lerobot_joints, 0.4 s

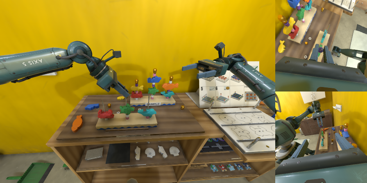R joints 80 52 -55 59 -27 99 -72, 510 -271 272, -14 98 -15, 99 14 0, 91. L joints 110 40 -91 102 -61 61 -19, 459 30 201, 11 -61 -78, -99 -17 0, 17. Torso joints 279. Base. Camera 119 -4 410, 86 -4 -52, -5 -100 0
{"right_j1.pos": 80.1, "right_j2.pos": 51.6, "right_j3.pos": -54.6, "right_j4.pos": 58.5, "right_j5.pos": -26.8, "right_j6.pos": 99.3, "right_j7.pos": -71.6, "right_grip.pos": 83, "left_j1.pos": 109.8, "left_j2.pos": 40.1, "left_j3.pos": -91.4, "left_j4.pos": 102.3, "left_j5.pos": -61.0, "left_j6.pos": 61.1, "left_j7.pos": -19.2, "left_grip.pos": 15, "t1.pos": 278.6, "forward.pos": 0.0, "left.pos": 0.0, "turn_left.pos": 0.0}

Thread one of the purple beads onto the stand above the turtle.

{"right_j1.pos": 80.1, "right_j2.pos": 51.6, "right_j3.pos": -54.6, "right_j4.pos": 58.5, "right_j5.pos": -26.8, "right_j6.pos": 99.4, "right_j7.pos": -71.6, "right_grip.pos": 83, "left_j1.pos": 105.8, "left_j2.pos": 41.0, "left_j3.pos": -93.5, "left_j4.pos": 105.0, "left_j5.pos": -65.0, "left_j6.pos": 56.9, "left_j7.pos": -19.3, "left_grip.pos": 13, "t1.pos": 278.6, "forward.pos": 0.0, "left.pos": 0.0, "turn_left.pos": 0.0}
